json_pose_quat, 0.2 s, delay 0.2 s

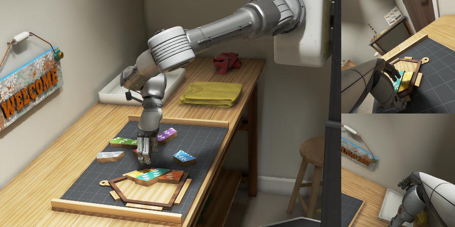R 588 61 500, 0 0 -100, 100 0 0, 104, tips 9 -10 133, 25 112 135, 7 113 135, -11 113 131. L 408 496 82, -1 0 -100, 34 -94 0, 57, tips 13 -14 134, 26 -87 135, 7 -87 136, -11 -43 71. Camera -434 1804 890, 46 -80 -40, -88 -47 -6
{"right": {"position": [0.588, 0.061, 0.500], "rotation": [0.000, 0.707, 0.707, -0.001], "gripper": 0.104, "thumb": [0.009, -0.010, 0.133], "index": [0.025, 0.112, 0.135], "middle": [0.007, 0.113, 0.135], "ring": [-0.011, 0.113, 0.131]}, "left": {"position": [0.408, 0.496, 0.082], "rotation": [0.000, 0.985, 0.171, -0.004], "gripper": 0.057, "thumb": [0.013, -0.014, 0.134], "index": [0.026, -0.087, 0.135], "middle": [0.007, -0.087, 0.136], "ring": [-0.011, -0.043, 0.071]}}

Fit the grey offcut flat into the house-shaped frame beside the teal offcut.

{"right": {"position": [0.587, 0.061, 0.500]}, "left": {"position": [0.522, 0.476, 0.082], "rotation": [-0.001, 0.968, 0.250, -0.003], "thumb": [0.013, -0.013, 0.134], "index": [0.026, -0.086, 0.135]}}
